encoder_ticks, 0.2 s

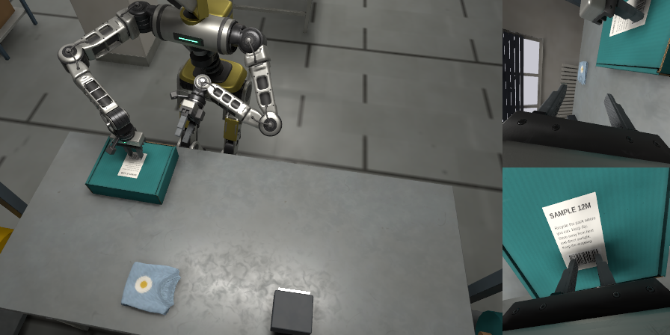R joints 86 29 -101 92 86 -77 55, 461 -111 85, 0 0 -100, 13 -99 0, 33. L joints 42 30 -80 141 -20 -104 -16, 396 75 193, 93 -3 -37, -37 1 -93, 70. Torso joints 427. Base. Camera 1050 564 1207, -51 -18 -84, -33 94 0
3029,2384,897,3091,3032,1168,2675,33,2531,2394,1143,3648,1819,868,1866,70,427,0,0,2048

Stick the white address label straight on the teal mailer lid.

3022,2380,894,3084,3030,1172,2672,33,2532,2394,1144,3647,1821,869,1865,70,427,0,0,2048
